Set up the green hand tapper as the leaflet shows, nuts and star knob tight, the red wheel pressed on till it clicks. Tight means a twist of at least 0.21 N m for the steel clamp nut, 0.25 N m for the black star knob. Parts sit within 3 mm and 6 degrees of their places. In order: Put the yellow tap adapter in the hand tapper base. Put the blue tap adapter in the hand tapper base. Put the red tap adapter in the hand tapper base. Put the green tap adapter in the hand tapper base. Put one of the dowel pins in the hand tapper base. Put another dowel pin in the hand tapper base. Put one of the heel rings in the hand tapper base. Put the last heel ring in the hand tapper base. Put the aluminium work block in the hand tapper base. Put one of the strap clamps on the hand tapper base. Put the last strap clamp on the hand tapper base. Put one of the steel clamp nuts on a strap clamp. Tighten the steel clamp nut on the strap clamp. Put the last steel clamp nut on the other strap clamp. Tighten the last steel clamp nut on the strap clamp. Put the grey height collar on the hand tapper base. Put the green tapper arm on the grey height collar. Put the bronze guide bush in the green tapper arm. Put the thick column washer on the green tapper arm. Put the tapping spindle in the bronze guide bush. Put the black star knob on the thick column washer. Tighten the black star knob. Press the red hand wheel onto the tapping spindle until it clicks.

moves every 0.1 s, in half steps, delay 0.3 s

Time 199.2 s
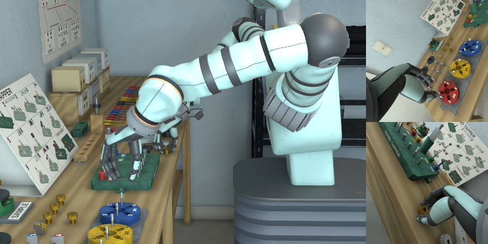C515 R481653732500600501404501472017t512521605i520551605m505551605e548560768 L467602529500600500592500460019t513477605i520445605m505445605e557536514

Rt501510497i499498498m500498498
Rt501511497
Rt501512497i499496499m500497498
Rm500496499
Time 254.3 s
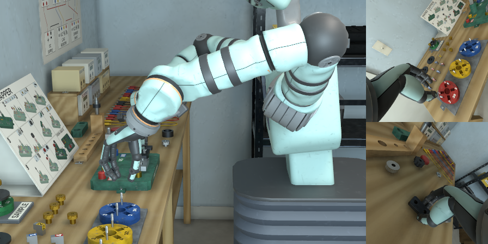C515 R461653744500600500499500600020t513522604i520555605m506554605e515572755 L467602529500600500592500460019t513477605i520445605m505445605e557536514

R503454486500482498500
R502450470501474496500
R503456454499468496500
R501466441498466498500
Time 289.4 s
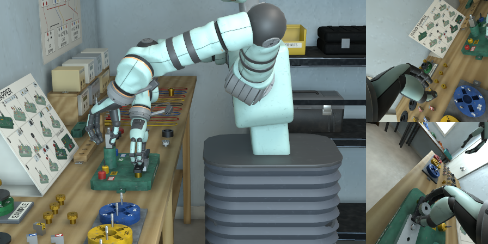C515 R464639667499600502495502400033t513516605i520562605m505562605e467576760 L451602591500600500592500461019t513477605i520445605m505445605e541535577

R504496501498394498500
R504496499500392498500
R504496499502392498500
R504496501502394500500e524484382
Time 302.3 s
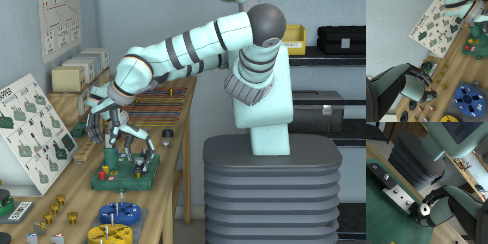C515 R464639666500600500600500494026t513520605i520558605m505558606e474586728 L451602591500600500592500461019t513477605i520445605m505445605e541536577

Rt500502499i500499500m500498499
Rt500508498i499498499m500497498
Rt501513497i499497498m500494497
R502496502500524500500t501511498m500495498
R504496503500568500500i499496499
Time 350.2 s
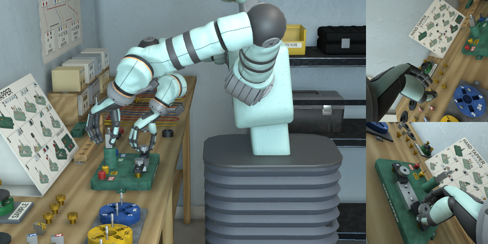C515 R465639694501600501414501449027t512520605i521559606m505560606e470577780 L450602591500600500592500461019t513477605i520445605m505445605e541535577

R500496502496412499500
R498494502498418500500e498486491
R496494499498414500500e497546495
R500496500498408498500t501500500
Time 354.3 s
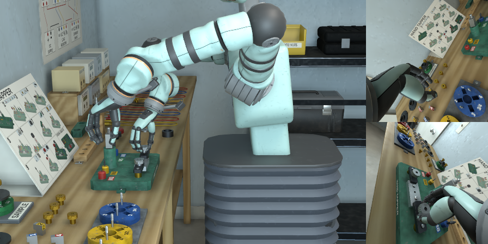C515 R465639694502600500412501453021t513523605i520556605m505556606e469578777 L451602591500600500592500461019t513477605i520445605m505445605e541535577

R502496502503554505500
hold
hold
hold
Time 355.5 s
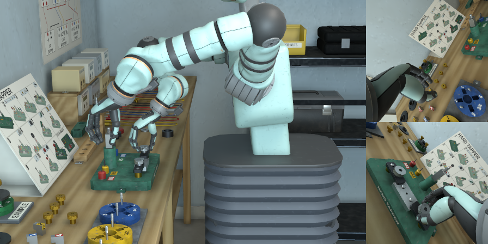C515 R465639694500600501409501458025t513521605i521558606m504558606e469578775 L451602591500600500592500461019t513477605i520445605m505445605e541535577

R502496500498402500500t500497499i499503499m501502499e508450522
R500496500498412498500i500501500
R498494502498416500500e498484491
R498494502498414500500i500499500e498548498
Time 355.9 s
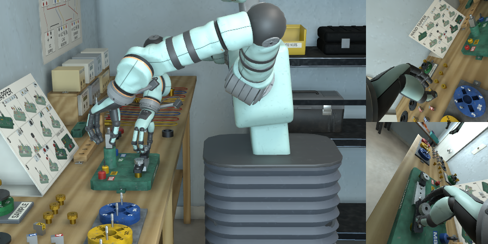C515 R466640694500600502466501406034t513516605i520563605m505562606e472573786 L451602591500600500592500461019t513477605i520445605m505445605e541536577

R500496500498408498500i500499500
R502496500498400498500
R504496501498394498500
R504498499500392498500
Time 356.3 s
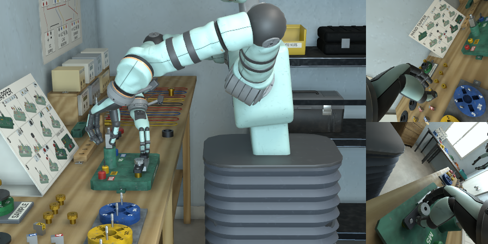C515 R465639694499600501533501406033t512516604i520562605m505562605e472578784 L451602591500600500592500461019t513477605i520445605m505445605e541535577

R504498499500394500500
R502496500502394500500
R502496502502404500500
R502498502502442502500
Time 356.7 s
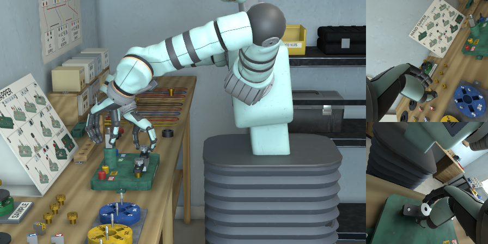C515 R465639694500600499591499459033t512516604i520562605m505562605e468584768 L450602591500600500592500461019t513477605i520445605m505445605e541535577

hold
hold
hold
Rt500502500i500497500m500497500
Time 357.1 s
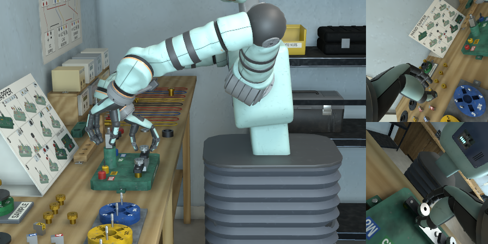C515 R465639694500600499600500504033t512516604i520562605m505562605e467583757 L451602591500600500592500461019t513477605i520445605m505445605e541535577

Rt500504500i500495500m500496500
Ri500495500m500496500
Rt500504500i500495500m500496500
R504496503i500495500m500496500
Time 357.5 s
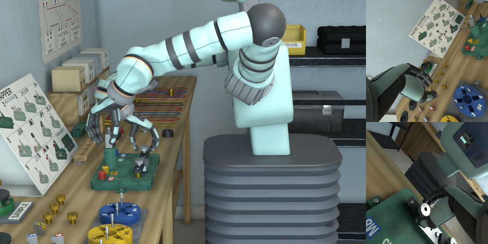C515 R465639694500600500600500504030t513517604i520560605m505560605e467583757 L451602591500600500592500461019t513477605i520445605m505445605e541535577

Rt500503500i500499500m500496500
Rt500499500i500499500m500500501
Rt501504499i499497499m500499499
Rt501509498i499494498m500497498
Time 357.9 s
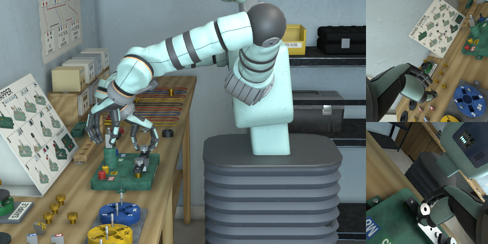C515 R465639694500600500600500504024t513520604i520556606m505557605e467583757 L451602591500600500592500461019t513477605i520445605m505445605e541535577

Rt501512497i499493498m500495497
R502498502500510500500m500495498e499494504
R502498502500550500500
R502496502500590500500
R502496502498606500500
R502498502498608500500e516496586
R502498502500608500500
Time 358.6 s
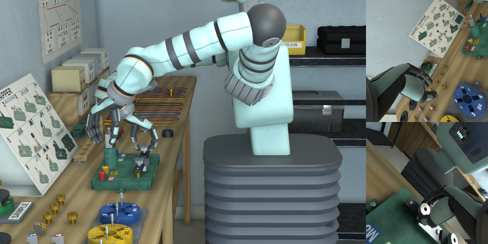C515 R465639694500600501597501477022t512521604i520555605m506556605e468583765 L450602591500600500592500461019t513477605i520445605m505445605e541535577

R502498502500608502500
R500498502498600502500
R500498502498592502500
R504498503498590500500e506460511
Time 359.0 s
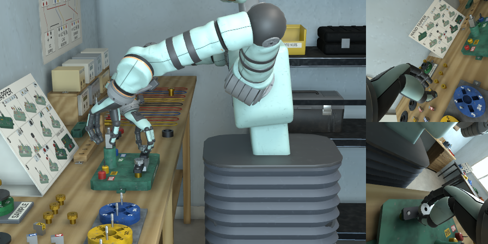C515 R465639694500600502549502413021t512522604i520555605m506557605e471578783 L451602591500600500592500461019t513477605i520445605m505445605e541536577

R506498503498586500500e506518513
R504498503500588500500
R502498502500600502500
R502498502499606504500t503509498m499493498
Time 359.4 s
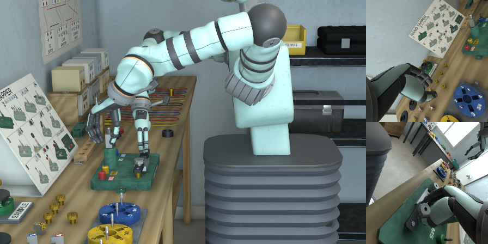C515 R466639694500600501480501402021t512522604i520555605m506557605e473573787 L451602591500600500592500461019t513477605i520445605m505445605e541535577

R502496502499608504500
R502498502500610502500
R502498502502610502500
R502496500504594503500e486440388
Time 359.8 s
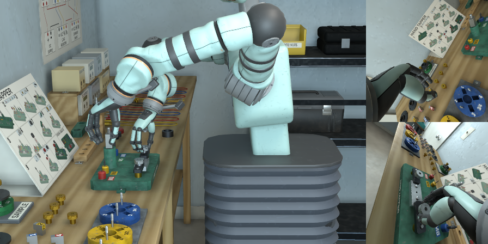C515 R465639694501600501424501435021t512522603i521556605m506557605e471578781 L451602591500600500592500461019t513477605i520445605m505445605e541535577

R502496500504552503500
R502496502502516502500
hold
hold
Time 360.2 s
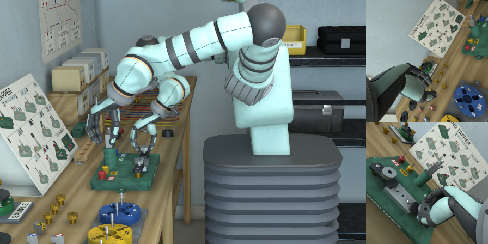C515 R465639694500600500401500513021t513522604i520555605m505556605e467570757 L450602591500600500592500461019t513477605i520445605m505445605e541536577

R504496503502494500500t501507499i499496499m500497499
R504496503502482500500t500502500i500499500m500499500
R502496502500448500500t499499500i500501500m500501500
R504498503500412498500t499499500i500501500m500502500
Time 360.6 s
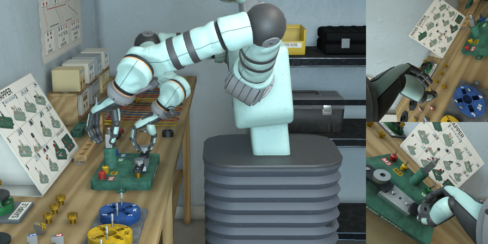C515 R465639694500600500401500515021t513522604i520555605m505555605e467570757 L451602591500600500592500461019t513477605i520445605m505445605e541535577

R503498505498396500500t499498500i500502500m500502500
R501498504498392500500t500497500i500502500m500503500e526520598
R504498503500392500500i500503500
R504496499498394500500t500499500
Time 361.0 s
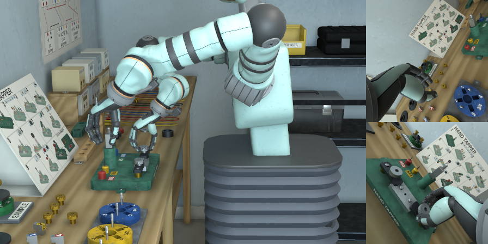C515 R465639694501600501405501468024t513520604i521557606m504558605e469578775 L451602591500600500592500461019t513477605i520445605m505445605e541535577

R502496500496402497500e511458527
R500496502496410497500m500501500
R498496502498414500500i500501500e497490493
R498496500498412500500e495548493
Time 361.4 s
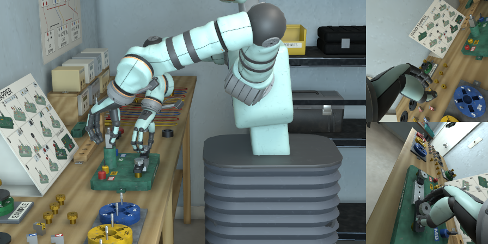C515 R466640694500600502459502409030t513518604i521560606m504560605e472573786 L451602591500600500592500461019t513477605i520445605m505445605e541536577

R500496500498406498500t500499500
R502496500498400498500m501501500
R504496499498394498500i499501500
R504496499500392498500t500499500
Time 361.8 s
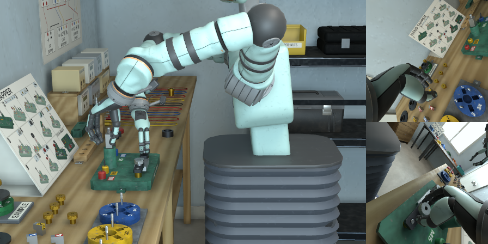C515 R465640695499600502526502403030t513518604i521561606m504561605e471578784 L451602591500600500592500461019t513477605i520445605m505445605e541536577

R504496501500394500500
R504496501502394500500
R502496500502406500500
R502498500502448500500
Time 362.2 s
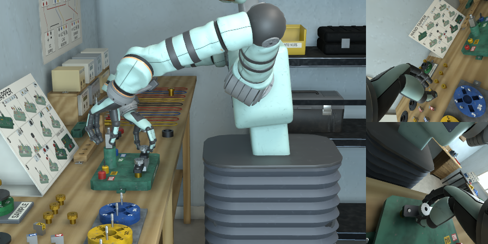C515 R465639694500600500588500452032t513517604i520562606m505562605e468584768 L450602591500600500592500461019t513477605i520445605m505445605e541536577

R502498502
hold
hold
Rt500503501i500495500m500496500
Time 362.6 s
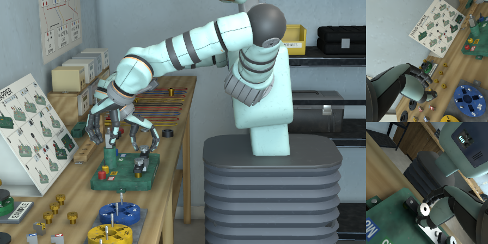C515 R465639694500600500600500504032t513517604i520562606m505562605e467583757 L451602591500600500592500461019t513477605i520445605m505445605e541535577

Rt500504501i500494500m500495500
R502496500500498500500t500505500i500494500m500495500
Rt500506500i500494500m500495500
Rt500501500i500499500m500495500
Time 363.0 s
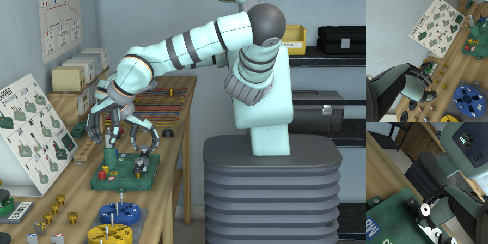C515 R465639694500600500600500504030t513518605i520560606m505560605e467583757 L451602591500600500592500461019t513477605i520445605m505445605e541536577

Ri500498500m500499500
Rt500506499i500496499m500498499
R502498502t501512497i499493498m500496498
R502498502500514500500t501514496i499492498m500494498e501496508
R504498503500556502500
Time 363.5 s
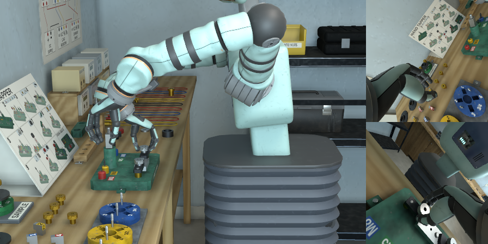C515 R465639694500600500600500504024t513520605i520556606m505556606e467583756 L451602591500600500592500461019t513477605i520445605m505445605e541536577

R504498503500592502500t501514497i499492498m500493498
R502498502500606500500
R502498502498608500500e518496587
R502498502498608500500
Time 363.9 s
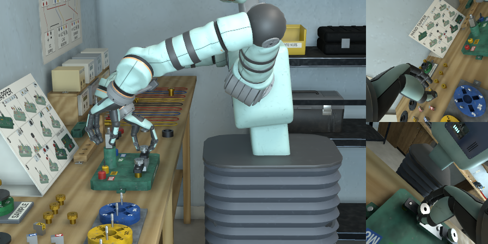C515 R465639694499600501594501466021t513521605i520555606m506556605e468583766 L450602591500600500592500461019t513477605i520445605m505445605e541535577

R502498502500608500500
R502498502500600502500
R501498504498592502500t503514496m499493497
R503498505498588500500e506468513
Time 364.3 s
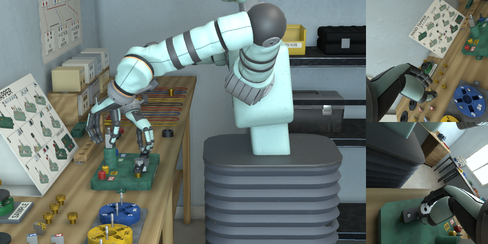C515 R465639694500600502538502407021t512522605i520555606m506556606e471579783 L451602591500600500592500461019t513477605i520445605m505445605e541535577

R504500503498586500500e504520511
R504500503498590502500
R502498502500600502500
R502498502500608502500
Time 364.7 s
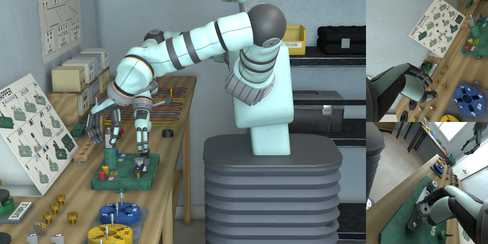C515 R465640694501600501470502404021t512522605i520555606m505557605e473574787 L451602591500600500592500461019t513477605i520445605m505445605e541536577

R502498502499610504500
R502498500502608502500
R502498500502608502500
R502496502502592502500e487440394
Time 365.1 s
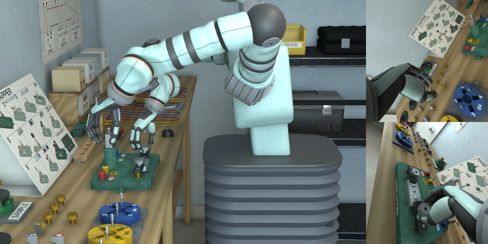C515 R465640694501600500411501455021t514523605i521556606m505557605e469579777 L451602591500600500592500461019t513477605i520445605m505445605e541535577

R502496502504548503500
R502496502504514503500
hold
hold
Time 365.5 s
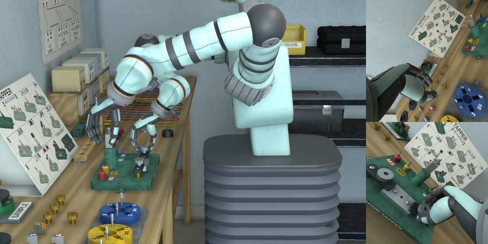C515 R465640694500600500401500515021t513522605i520555606m505556605e467570758 L451602591500600500592500461019t513477605i520445605m505445605e541536577

R502496502500494500500t501508498i499495499m500496499
R502496502500482500500t500501500i500499500m500499500
R504498503500446500500t500499500i500501500m500501500
R504498503500412500500t499499500i500502500m500502500
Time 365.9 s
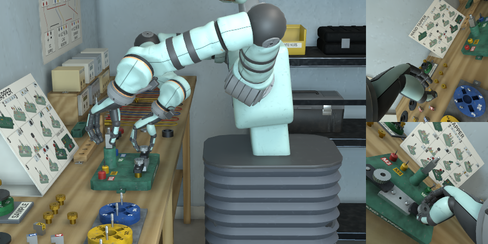C515 R465639694500600500401500514021t513522605i520555606m505556605e467570757 L451602591500600500592500461019t513477605i520445605m505445605e541536577

R503498505500398500500t499498500i500502500m500503500e521540606
R503498505498392500500t499498500i500503500m500503500
R504498503498390500500t500496500i500506500m500505500
R502498500498394500500i499505499m500503500
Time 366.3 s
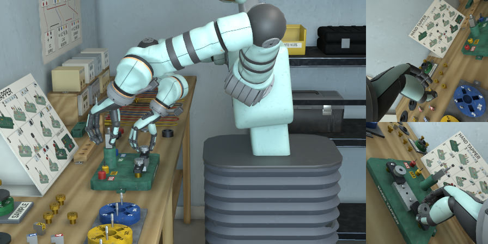C515 R465640694500600501409501458025t513520605i521558606m505558605e469578775 L450602591500600500592500461019t513477605i520445605m505445605e541535577

R502496500498402498500t500498500i499503499e508454522
R500496500498410498500i500500499
R496494499498414500500i500499500e497490493
R498494502498412500500e497546493
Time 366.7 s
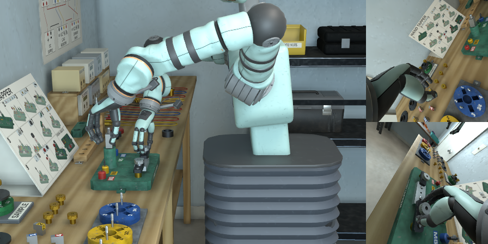C515 R466640695500600502459502409033t513517605i520563606m505562606e472577786 L451602591500600500592500461019t513477605i520445605m505445605e541536577

R502496502498406498500
R504496501498400498500
R504496499498394498500
R502498498500392498500
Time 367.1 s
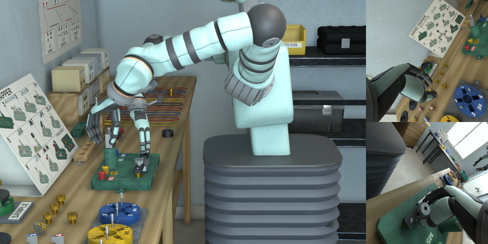C515 R465640695499600501535502406033t513517605i520562605m505562606e472579784 L451602591500600500592500461019t513477605i520445605m505445605e541536577

R502498498502394500500
R504496501502394500500
R504496503502406500500
R502498502502448500500
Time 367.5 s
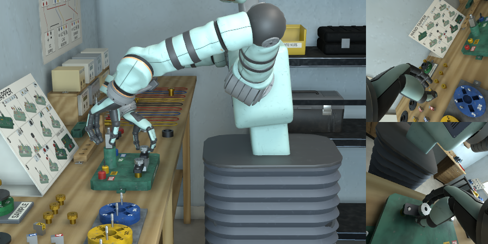C515 R465640694500600499592500461033t513517605i520562605m505562606e468584768 L450602591500600500592500461019t513477605i520445605m505445605e541535577

R502498502502484500500
hold
hold
Rt500505500i500496500m500496500
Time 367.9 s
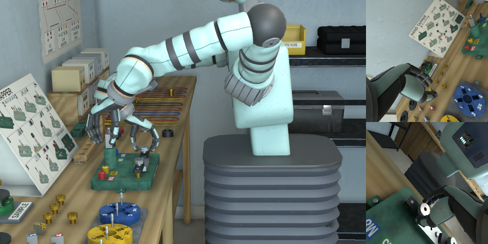C515 R465639694501600500600499505033t513517605i520562605m505562606e467583757 L451602591500600500592500461019t513477605i520445605m505445605e541535577

Rt500506500i500495500m500494500
Ri500495500
Ri500495500m500494500
Rt499500500i500495500m500494500
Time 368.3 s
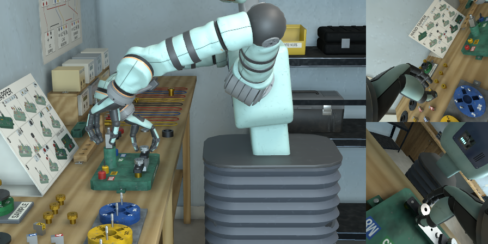C515 R465640694500600500600500505027t513520605i520560605m505559606e467583757 L451602591500600500592500461019t513477605i520445605m505445605e541535577

Rt499502500i500499500m500499500
Rt500507498i500498499m500498498
Rt501513497i499497499m500496498
R502498500500512502500t501515496i499495498m500494497
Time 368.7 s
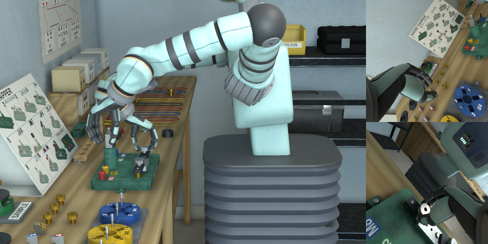C515 R465639694500600500600500505024t513520605i520556606m505556606e467583757 L451602591500600500592500461019t513477605i520445605m505445605e541535577

R504496501500550502500e501498537
R504496503500582500500i499493498m500493497
R504496503500594500500
R502496502498596500500i499494499
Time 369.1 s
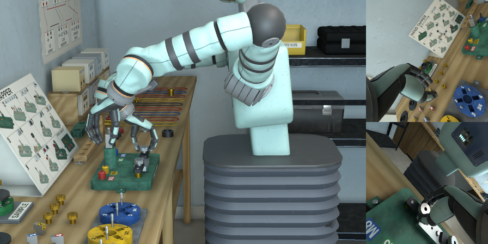C515 R465640694499600500599501487021t513522605i520556605m506556605e467583761 L450602591500600500592500461019t513477605i520445605m505445605e541535577

R502496502498596500500
R502498502498596502500e518476566
R502498502498598502500
R500498502500596502500
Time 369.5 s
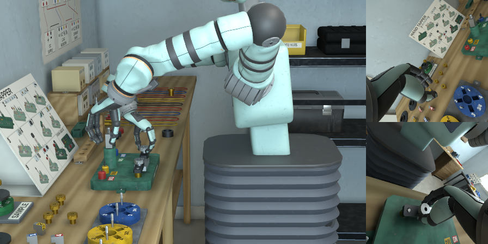C515 R465640694500600501565501424021t512522605i520556605m506557605e470583778 L451602591500600500592500461019t513477605i520445605m505445605e541535577

R502498502500592500500e505450515
R504498503498588500500t503513497
R504498503498590500500
R501498504500594502500
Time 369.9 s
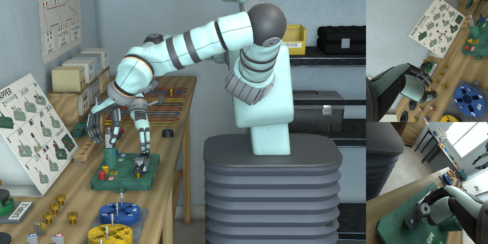C515 R465640694500600502497502400021t512522605i520556605m506556605e472572786 L451602591500600500592500461019t513477605i520445605m505445605e541536577

R502498502499598504500
R502496502499598504500
R502496502500596502500
R502498502502596502500
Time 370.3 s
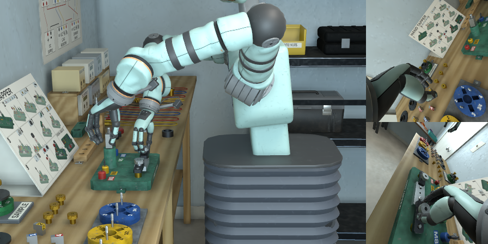C515 R465640694501600501432501426021t514523605i520557605m506557605e471577783 L451602591500600500592500461019t513477605i520445605m505445605e541535577

R502498502502598502500e481466397
R502496502502590502500t499512497i499492498m499492498
R502496502504556503500
hold
